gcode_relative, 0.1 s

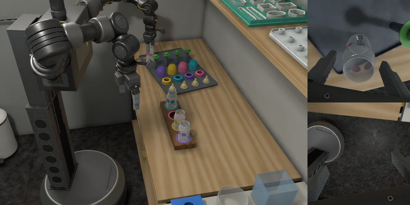R 394 -361 1180, 0 1 -100, 53 -85 0, 110. L 415 569 902, 0 0 -100, -30 -95 0, 76. Base. Camera 532 -1271 1855, -4 79 -61, 100 5 1

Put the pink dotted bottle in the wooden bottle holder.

T2 G91 G1 X0.1 Y0.3 Z-4.3
